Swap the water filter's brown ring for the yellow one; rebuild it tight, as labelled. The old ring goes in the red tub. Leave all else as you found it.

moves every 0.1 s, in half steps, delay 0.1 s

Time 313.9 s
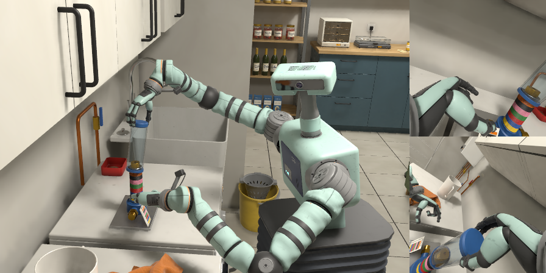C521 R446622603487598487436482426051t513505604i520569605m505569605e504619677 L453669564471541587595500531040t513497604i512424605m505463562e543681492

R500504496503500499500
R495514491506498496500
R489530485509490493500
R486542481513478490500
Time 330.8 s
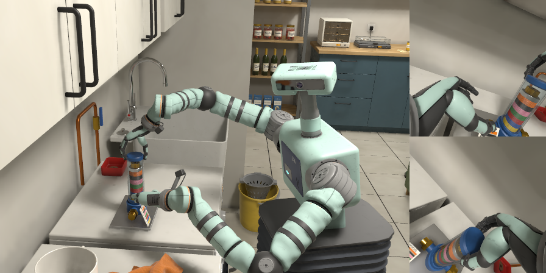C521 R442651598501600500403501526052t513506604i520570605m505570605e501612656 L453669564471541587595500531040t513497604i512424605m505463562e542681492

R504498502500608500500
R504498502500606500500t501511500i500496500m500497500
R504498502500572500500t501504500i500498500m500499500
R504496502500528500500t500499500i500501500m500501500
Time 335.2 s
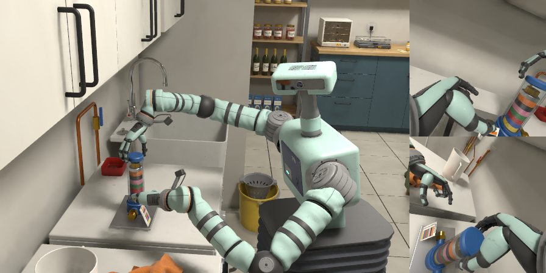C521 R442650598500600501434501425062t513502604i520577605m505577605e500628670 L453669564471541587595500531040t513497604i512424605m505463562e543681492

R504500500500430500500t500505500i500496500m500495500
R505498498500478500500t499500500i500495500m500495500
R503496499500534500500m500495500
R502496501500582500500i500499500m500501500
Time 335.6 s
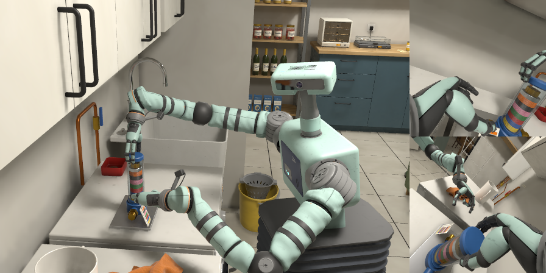C521 R442651598500600500479500402054t513505604i520572605m505571606e498631664 L453669564471541587595500531040t513497604i512424605m505463562e543681492

R503496503500602500500t502507500m500499499
R504496502499606502500t503511500i499498500m500497499
R502496501499608502500t503514500i499495500m500494499
R503496499500608500500t502512500
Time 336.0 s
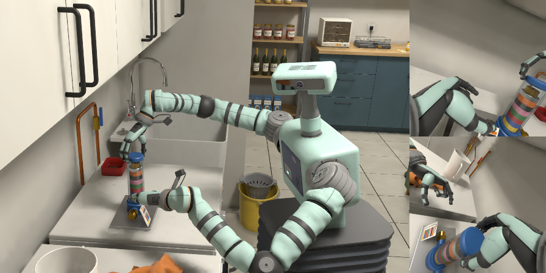C521 R442651598500600501421501439053t512505604i520571605m505571605e501625671 L453669564471541587595500531040t513497604i512424605m505463562e543681492

R503498499500608500500t502512500i499494500m500493499
R503498499500608500500
R502498501500608500500
R504498502500608500500
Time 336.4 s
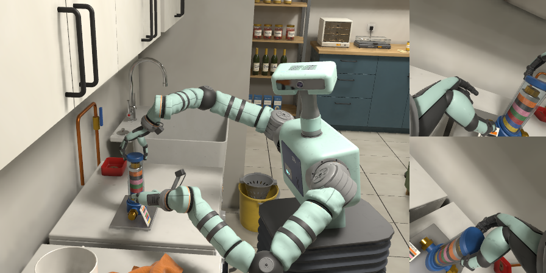C521 R442651598501600500403501526052t512505605i520570606m505570605e501612656 L453669564471541587595500531040t513497604i512424605m505463562e543681492

R504498500502608501500
R504500502503604499500
R504498500500570500500
R503496499500528500500
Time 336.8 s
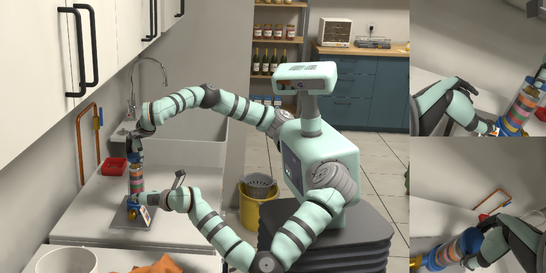C521 R442651599500600500443500582052t512505605i520570606m505570605e503607638 L453669564471540587595500531040t513497604i512424605m505463562e543681492

R504498502
hold
Rt503511500i500496500m500495500
R502498501500502500500t501505500i500498500m500498500
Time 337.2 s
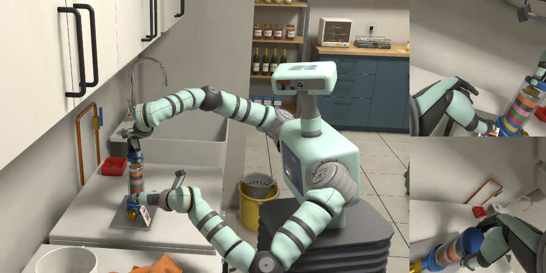C521 R442651598500600500454500589052t512505605i520570606m505570605e504607633 L453669564471540587595500531040t513497604i512424605m505463562e543681492

Rt499500500i500501500m500501500
R502498501500466500500t500499500
R502498501500420500500t500498500i500502500m500502500
R504498502498396499500t500497500i500502500m500502500
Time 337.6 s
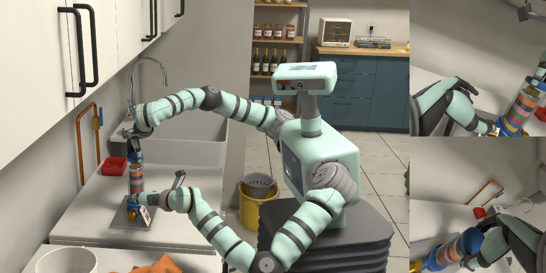C521 R442651598500600500439500579055t512504605i520572606m505572606e502607642 L453669563471540587595500531040t513497604i512424605m505463562e543681492

R504496502498392499500t500496500i500504500m500503500
R502494501500392500500t500498500m500503500
R502496501500392500500i500503500m500504500
R502498501498392499500t501500500
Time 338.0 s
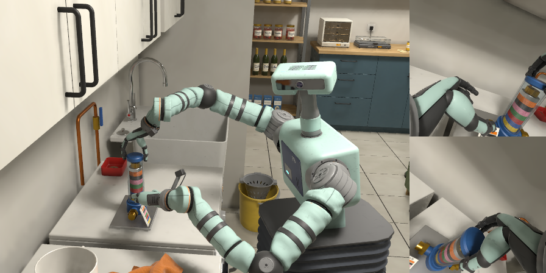C521 R442651598500600501400500508062t512501605i520576606m505575606e501616664 L453669564471541587595500531040t513497604i512424605m505463562e543681492

R502498501498390499500
R502498501498390499500
R502498501498392499500t501501500m500499500
R503500499498392499500t500504500i500497500m500495500
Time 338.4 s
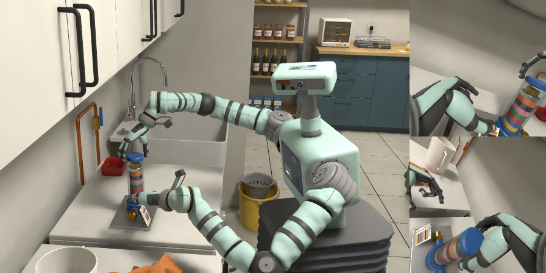C521 R442651598500600501420501440063t512501605i520577606m505578606e501625671 L453669564471541587595500531040t513497604i512424605m505463562e543681492

R503500499500394500500
R503500499500430500500t500505500i500497500m500495500
R503498497500478500500t500504500i500497500m500495500
R504496500500534500500t500499500i500497500m500495500
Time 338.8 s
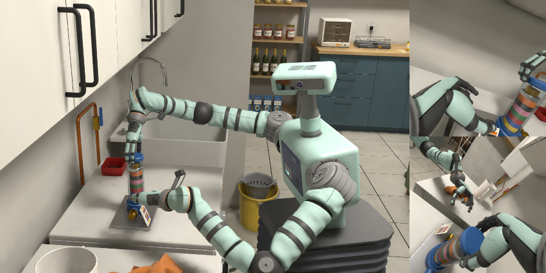C521 R442651598500600500479500402056t513505605i520574606m505572606e498631664 L453669564471541587595500531040t513497604i512424605m505463562e543681492

R504496502500582500500i500497500m500495500
R503496503500604500500i500497500m500500499
R503496503500606500500i500496500
R502496501499606502500t501504500i500500499m500497499
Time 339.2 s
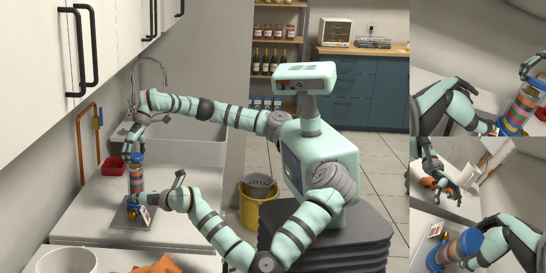C521 R442651598501600500435501424055t512503605i520571606m506571606e500628671 L453669564471540587595500531040t513497604i512424605m505463562e543681492

R501496503501608503500t501508500i499498499m500494499
R503498503500610500500t501512500i499496500m500493499e500444444
R504496502500610500500
R503496503502608501500t502511500i499494500m499492499
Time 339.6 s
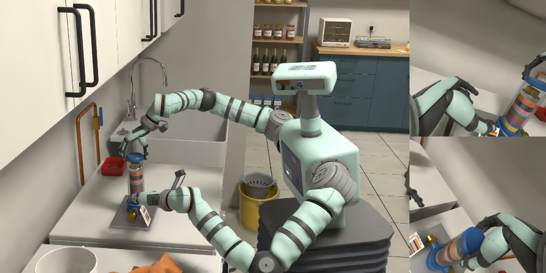C521 R442651598501600499400501505053t511506604i520571605m506571605e501613661 L453669564471540587595500531040t513497604i512424605m505463562e543681492

R503496503504608502500t504510500
R506496502502610501500t506510500
R504496502502608501500t507509500i499495500m500494499
R503494499504574502500t504504500i500498500m500498500
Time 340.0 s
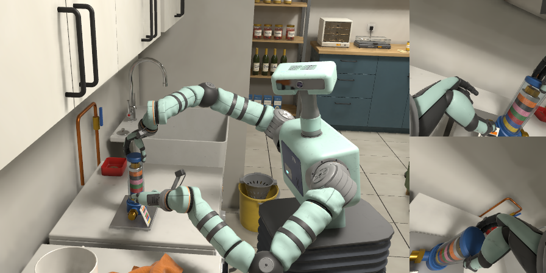C521 R442652599501600499428502569051t507507604i521570605m505570605e502607645 L453669564471541587595500531040t513497604i512424605m505463562e543681492

R501494498504532502500t501500500i500501500m500501500
R504496502500492500500t501499500i500501500m500501500
R505494504499462502500t501498500i500502500m500501500
R503494503499450502500t501498500i500502500m500502500
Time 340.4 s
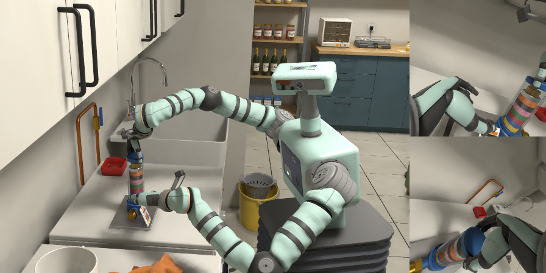C521 R442651598501600500446501584054t507505604i521572605m506572605e503606638 L453669563471540587595500531040t513497604i512424605m505463562e543681492

R502496501500446500500t500496500i500504500m500504500
R502498501500444500500i500504500m500504500
R502498501500446500500t503498501i499504500m500504500
R502496501500466500500t504500501m500502500
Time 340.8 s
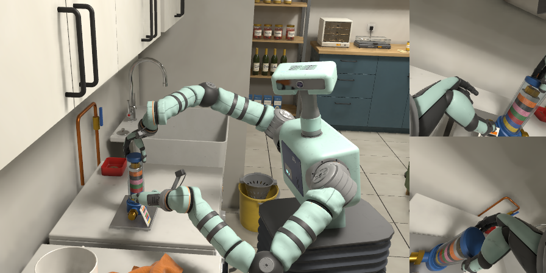C521 R442651598500600500417500555062t508501604i521576605m506576605e502609651 L453669563471540587595500531040t513497604i512424605m505463562e543681492

R503496503500488500500t504500500
R504496502
hold
Rt501500500
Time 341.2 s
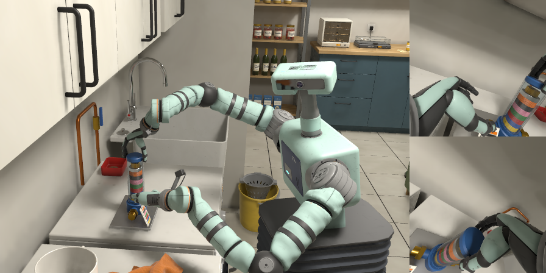C521 R442651598500600500411500546063t512501604i520578605m506577605e502609652 L453669564471540587595500531040t513497604i512424605m505463562e543681492

hold
hold
R502498501
hold
R502498501
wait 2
R504496502500502500500t500505500i500496500m500496500
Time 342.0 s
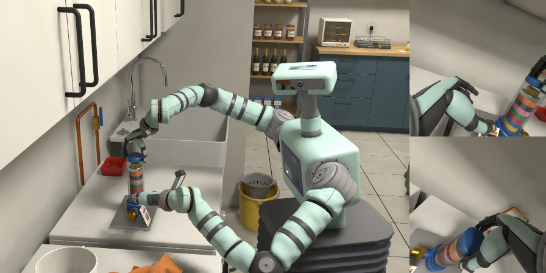C521 R442651598500600500412500547063t512501604i520578605m506577605e502609652 L453669564471540587595500531040t513497604i512424605m505463562e543681492

R504496502500504500500m500495500
R502496501499504502500t500505500i500496500m500495500
R502496501499504502500t501500500i500496500m500495500
R501496503500506500500t500499500i500496500m500495500
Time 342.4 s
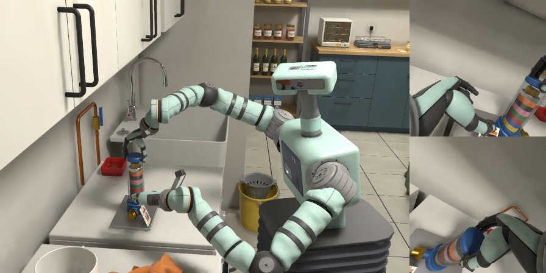C521 R442651598500600500413500549056t512505604i520574605m506573605e502609652 L453669564471540587595500531040t513497604i512424605m505463562e543681492

R501496503500506500500i500495500m499500500
R504496502500506500500i500495500m500501500
R504496500500508500500t501501500i500501500m500499500
R504496502500524500500t501512500i500496500m500494499
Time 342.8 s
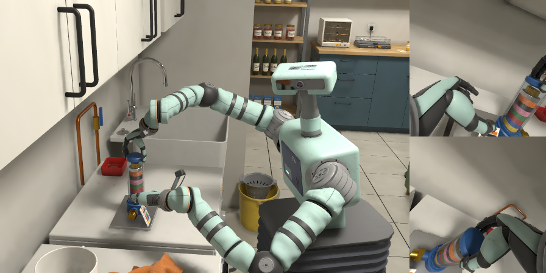C521 R441651598500600500415500553055t512503604i520570605m505571605e502608650 L453669564471540587595500531040t513497604i512424605m505463562e543681492

R504496502500540500500t502522498i499490499m500489498
R504496500500548500500t503530496i499485498m499486497
R504496502500548500500t505528496
R506496502500530500500t508529496i497485498m499484496
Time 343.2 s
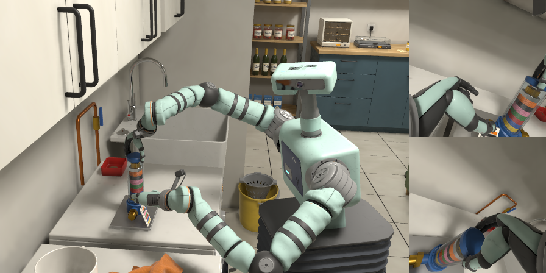C521 R441651598501600500434500575050t507506604i521569605m506570605e503606640 L453669563471540587595500531040t513497604i512424605m505463562e543681492

Rt511529496m499483496
Rt512529496
R506496502
R506496502500500500500
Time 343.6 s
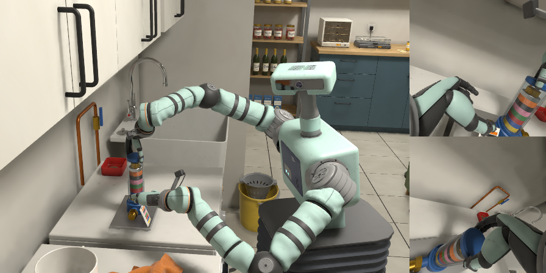C521 R441651598500600500440500580050t507506604i521569605m507570605e503606638 L453669564471540587595500531040t513497604i512424605m505463562e543681492

Rt512529495
hold
Rt513529495
Rt511525497i497487498m498486497
R504496502500506500500t505510500i499494500m499494499
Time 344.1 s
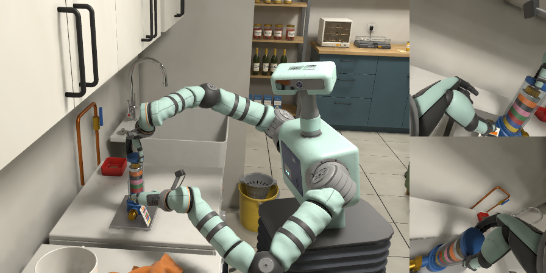C521 R442651598500600500439500580050t508506604i521569605m506570605e503606639 L453669564471540587595500531040t513497604i512424605m505463562e543681492

R504496502500508500500t499500500i500501500m501500500
R504496502500498500500t500499500m500501500
R504496502500484500500t500498500i499502500m500501500
R503496503500476500500t501498500i499502500m500502500
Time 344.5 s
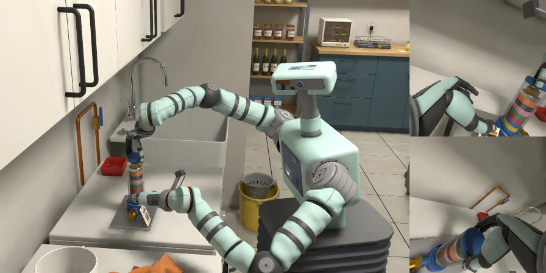C521 R442651598500600500437500577055t508504604i522571605m507572605e503606640 L453669563471540587595500531040t513497604i512424605m505463562e543681492

R503496503500472500500t501496500i500505500m500504500
R504498502499472502500t503496500i500506500m499505500
R502498501499474502500t503498500i499505500
R502496501500474500500t503500500i499502500
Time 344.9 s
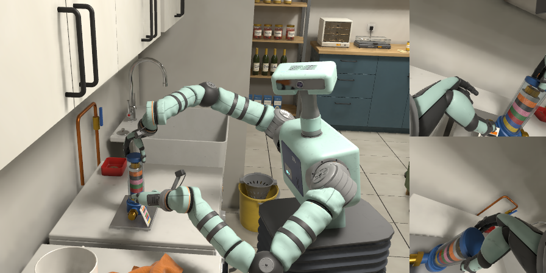C521 R442651598500600500422500562064t510501604i521577606m506577605e502607647 L453669564471540587595500531040t513497604i512424605m505463562e543681492

R504496502498472499500t503501500i499499500m499498500
R503496503498472499500t502505500i499496500m500495500
R503498503500474500500t501505500m500495500
R502498501500484500500t500505500i500496500m500495500
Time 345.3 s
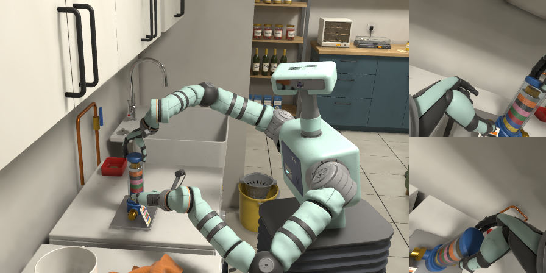C521 R442651598500600500411500545057t513504604i520574606m506573605e502609653 L453669564471540587595500531040t513497604i512424605m505463562e543681492

R502498501500498500500t500501500i500496500m500495500
R502496501500504500500i500496500m500495500
R502496501500506500500i500496500m500500499
R504498502500506500500t500504501i500499500m500498500
